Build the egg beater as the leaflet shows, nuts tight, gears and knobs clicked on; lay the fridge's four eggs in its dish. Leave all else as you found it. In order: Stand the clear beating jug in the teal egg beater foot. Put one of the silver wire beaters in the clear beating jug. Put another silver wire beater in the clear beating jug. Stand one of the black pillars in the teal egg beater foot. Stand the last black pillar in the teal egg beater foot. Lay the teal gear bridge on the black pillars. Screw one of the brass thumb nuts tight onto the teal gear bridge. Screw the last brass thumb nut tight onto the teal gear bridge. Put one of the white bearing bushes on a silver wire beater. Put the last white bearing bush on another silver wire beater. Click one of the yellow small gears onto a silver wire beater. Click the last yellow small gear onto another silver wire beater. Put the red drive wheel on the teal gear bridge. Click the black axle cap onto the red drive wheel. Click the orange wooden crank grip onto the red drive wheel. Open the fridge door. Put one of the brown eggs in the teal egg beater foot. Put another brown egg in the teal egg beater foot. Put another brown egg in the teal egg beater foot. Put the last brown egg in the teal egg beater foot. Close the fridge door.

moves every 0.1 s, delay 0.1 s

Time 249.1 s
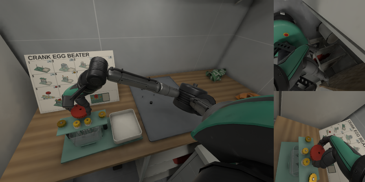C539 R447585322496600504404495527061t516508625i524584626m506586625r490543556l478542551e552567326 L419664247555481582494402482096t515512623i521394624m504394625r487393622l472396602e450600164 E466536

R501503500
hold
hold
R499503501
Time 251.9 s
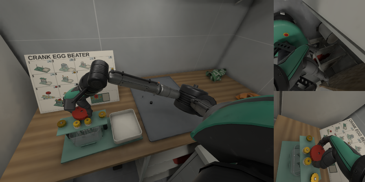C539 R448588322496600504404495527061t515507624i524583625m507585625r490543556l478542551e553568325 L419664247555481582494402482096t515512623i521394624m504394625r487393622l472396602e450600164 E466536

R499507501t500505500i500498500m500498500
Rt499500500i500501500m500501500
R500501501t499499500i500502500m500502500
Rt499499500i500502500m500502500
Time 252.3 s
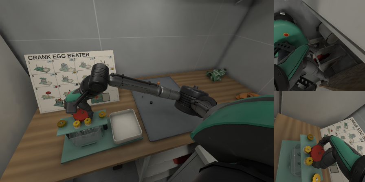C539 R447590322496600504404495527064t515505624i524584625m507586625r490543556l478542551e553569325 L419664247555481582494402482096t515512623i521394624m504394625r487393622l472396602e450600164 E466536

R500500500t500498500i500503500m500503500
Rt500495500i500506500m500506500r500499501l500499501
Rt500495500i500507500m500506500r500499502l500500503
Rt500497500r500498506l500499503
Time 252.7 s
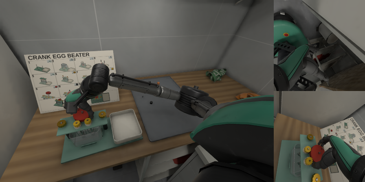C539 R448590322496600504404495527073t515502624i524589625m507591625r490542556l478541552e553569324 L419664247555481582494402482096t515512623i521394624m504394625r487393622l472396602e450600164 E466536

R500499500r500499504l501498506
R500490500
R500479500t500502500i500498500m500498500r500499506l501499505
R503469502500497500500t500508500i500492500m500493500
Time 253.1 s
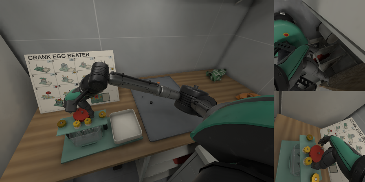C539 R448589322496600504404495527078t515500624i524593625m507593625r490541561l479539557e553569325 L419664247555481582494402482096t515512623i521394624m504394625r487393622l472396602e450600164 E466536

R508466505500493499500t500512500i500488500m500488500r500500504
R521480513500489499500t500512500i500488500m500488500
R534501521499488499500t500511500i500488500m500488500
R543514526499488499500t500510500i500489500m500488500
